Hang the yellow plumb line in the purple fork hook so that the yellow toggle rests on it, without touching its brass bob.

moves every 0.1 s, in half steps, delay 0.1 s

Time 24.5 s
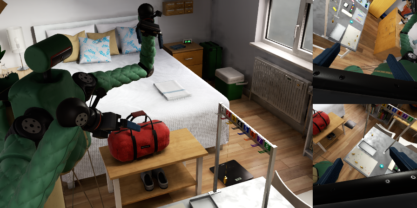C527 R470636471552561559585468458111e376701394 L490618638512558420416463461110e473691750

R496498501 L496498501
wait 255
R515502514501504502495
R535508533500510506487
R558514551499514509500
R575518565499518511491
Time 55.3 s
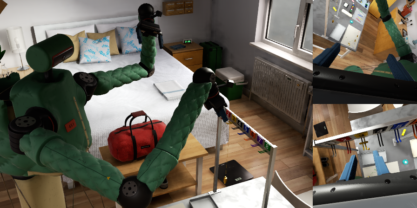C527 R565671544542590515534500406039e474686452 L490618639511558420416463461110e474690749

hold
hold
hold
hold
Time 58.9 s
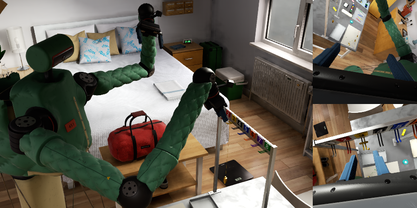C527 R565671544542590515534500406039e474686452 L490618639511558420416463461110e474690749

R504504501
R514510504
R523518507
R526524509
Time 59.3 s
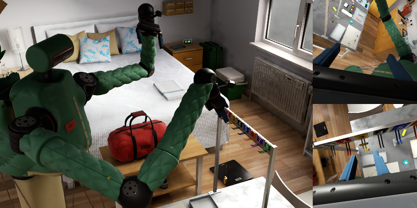C527 R566672545542590515534500406039e474686453 L490618639512558420416463461110e474690750

R521526508500498500500
R516524505
R511518503
R507512502
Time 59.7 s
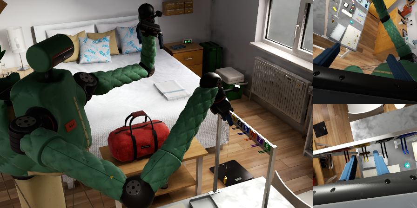C527 R572678547541590515535500406039e476688455 L490618639511558420416463461110e474690749

hold
R497500499
R497498499500500500477
hold
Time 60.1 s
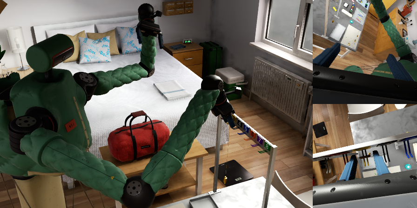C527 R573680547541590515535500406039e476689456 L490618639511558420416463461110e474690750

hold
hold
hold
hold
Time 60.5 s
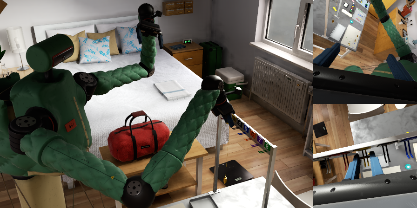C527 R574680547541590515535500406024e476689456 L490618639511558420416463461110e474690750

hold
R497498497500500500490
hold
hold
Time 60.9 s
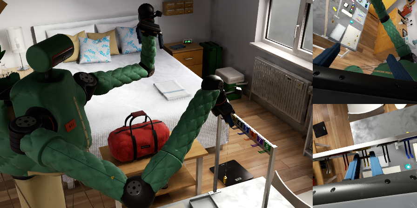C527 R574680547541590515535500406024e476689456 L490618639511558420416463461110e474690750

hold
hold
hold
R496492499
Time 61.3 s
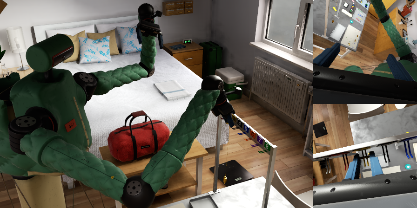C527 R574680547541590515535500406023e476689456 L490618639511558420416463461110e474690749

R496484499
R491480497
R486482494
R483486493e501506504
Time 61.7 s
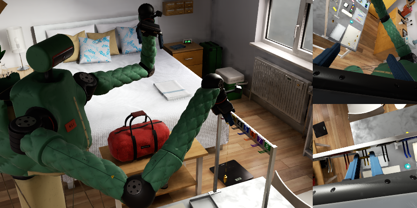C527 R573678547541590515535500406023e476688456 L490618639511558420416463461110e474690749

R481488493e501508504
R481494493
R481496493
R483496493
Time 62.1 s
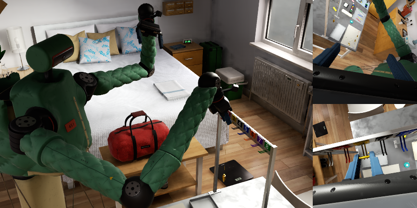C527 R570676546541590515535500406023e475689454 L490618639512558420416463461110e474690750

R482496491
R485498479
R491498465
R499496448
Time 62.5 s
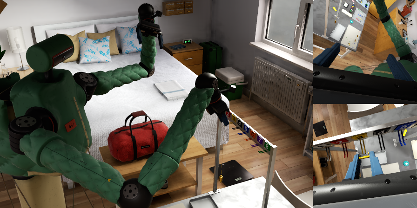C527 R567676544541590515535500406023e473689452 L490618639511558420416463461110e474690749

R505496442
R513496433
R519496431
R522496428
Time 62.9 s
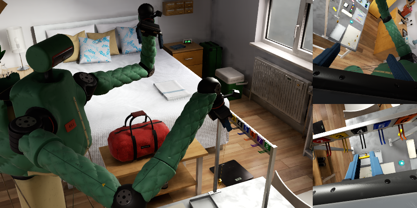C527 R569677532541590515535500406023e469689445 L490618639512558420416463461110e474690749

R524496428499500498500
R524496428
R522496430
R520496435501500497500
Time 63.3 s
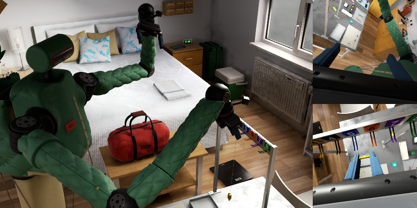C527 R575676516541590515535500406023e465689440 L490618639511558420416463461110e474690750

R518496442
R512496452e501506502
R508496466
R505498482
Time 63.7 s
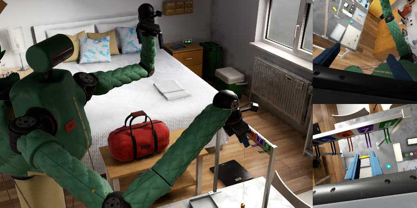C527 R579676504542589516535500406023e462689437 L490618639511558420416463461110e474690750

R500496492 L496498499
hold
hold
hold
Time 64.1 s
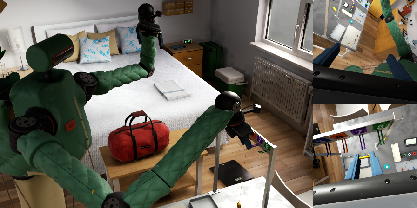C527 R580676502542589516535500406023e462689436 L490618639511558420416463461110e473690750

hold
hold
hold
hold
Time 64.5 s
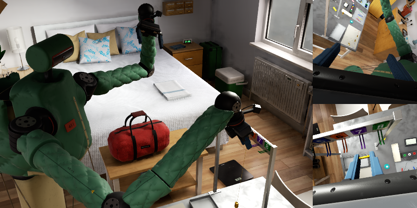C527 R580676501542589516535500406023e462689436 L490618639511558420416463461110e473690750

hold
hold
hold
hold
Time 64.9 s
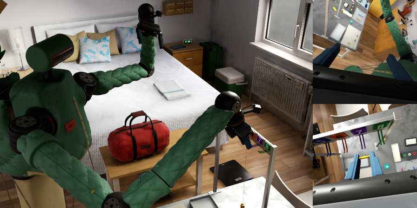C527 R580676502542589516535500406023e462689436 L490618639511558420416463461110e473690750

hold
hold
hold
hold
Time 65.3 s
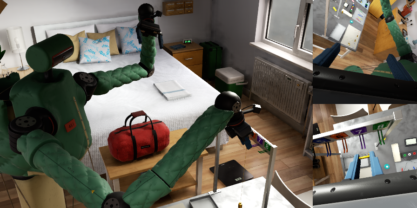C527 R580676502542589516535500406023e462689436 L490618639511558420416463461110e473690750

hold
hold
hold
hold
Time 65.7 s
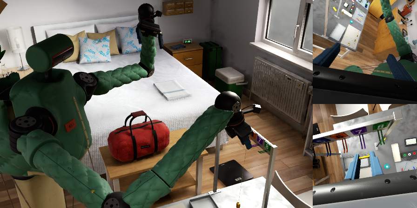C527 R580676502542589516535500406023e462689436 L490618639511558420416463461110e473690750

hold
hold
hold
hold
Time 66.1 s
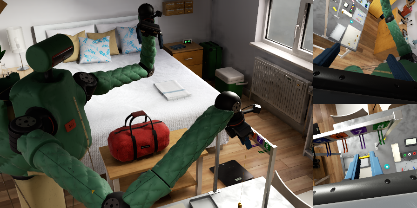C527 R580676502542589516535500406023e462689436 L490618639511558420416463461110e473690750

hold
hold
hold
hold
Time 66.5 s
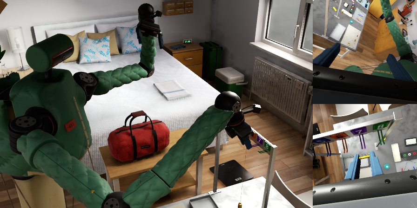C527 R580676502542589516535500406023e462689436 L490618639511558420416463461110e473690750

hold
hold
hold
hold
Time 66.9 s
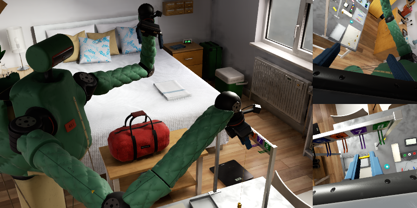C527 R580676502542589516535500406023e462689436 L490618639511558420416463461110e473690750

hold
R502498499
R507498502
R510498505
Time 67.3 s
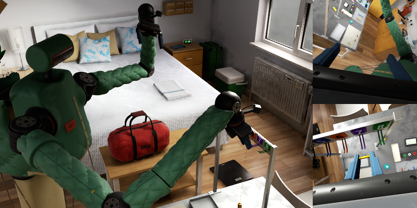C527 R580676502542589516535500406023e462689437 L490618639511558420416463461110e473690750

R512496505
R511498503
R511498503
R511502503
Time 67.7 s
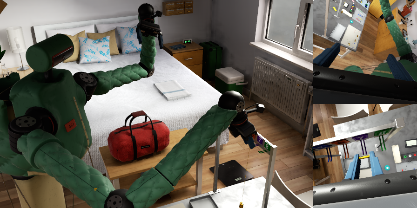C527 R584677503542589516535500406023e464688439 L490618639511558420416463461110e473690750

R512502505
R512504505
R512506505
R511506503
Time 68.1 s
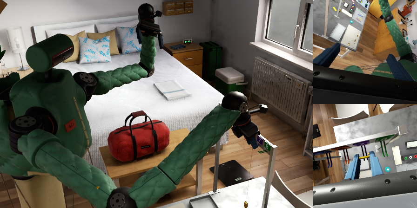C527 R587678504542589516535500406023e466688441 L490618639511558420416463461110e473690750

R509506501
R503504501
R497504499
hold
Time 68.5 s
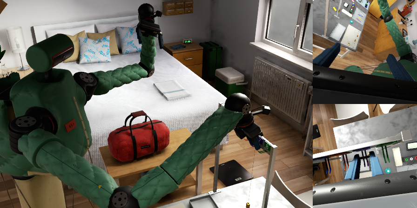C527 R589680505542589516535500406023e467688443 L490618639511558420416463461110e473690750

hold
hold
hold
hold
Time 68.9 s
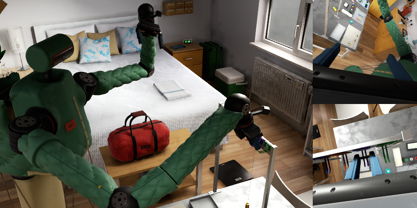C527 R589680505542589516535500406023e467688442 L490618639512558420416463461110e473690750

R497500499500500500515
hold
hold
hold
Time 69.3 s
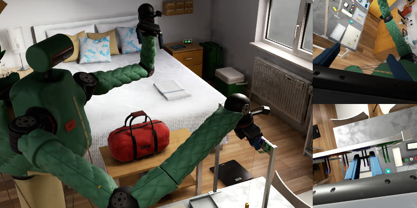C527 R589680505542589516535500406027e467688442 L490618639511558420416463461110e473690750

R496494499
R489484497
R481472493
R474462489
